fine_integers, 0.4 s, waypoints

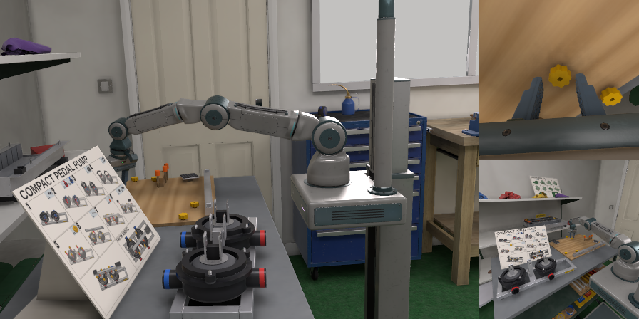R 802 -170 912, 16 -14 -98, 68 73 1, 38. Base. Camera 434 1627 1399, -5 -97 -22, -100 6 -4
80168,-17004,91193,10772,27317,-1101,3837,0,0,0

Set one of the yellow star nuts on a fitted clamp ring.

80514,-17330,89087,10768,27307,-1089,3837,5,1,-1
